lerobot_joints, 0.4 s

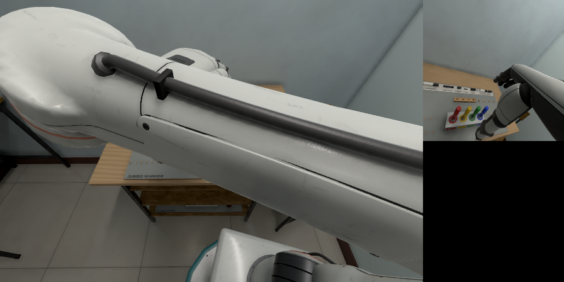R joints -81 -22 111 -91 108 61, 324 309 1154, 34 4 -94, 92 -23 32, 136, tips 21 -15 175, 30 148 177, 6 149 178, -17 150 173, -40 147 146. Torso joints 374. Camera 14 177 1435, 61 16 -77, 26 -97 0
{"j1.pos": -80.7, "j2.pos": -22.1, "j3.pos": 110.9, "j4.pos": -90.8, "j5.pos": 108.4, "j6.pos": 61.2, "grip.pos": 100, "thumb_x.pos": 21.4, "thumb_y.pos": -15.4, "thumb_z.pos": 175.3, "index_x.pos": 30.0, "index_y.pos": 148.4, "index_z.pos": 177.0, "middle_x.pos": 5.9, "middle_y.pos": 149.3, "middle_z.pos": 178.2, "ring_x.pos": -17.5, "ring_y.pos": 149.9, "ring_z.pos": 172.6, "little_x.pos": -40.1, "little_y.pos": 147.0, "little_z.pos": 145.9, "t1.pos": 373.6}

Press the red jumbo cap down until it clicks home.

{"done": true}
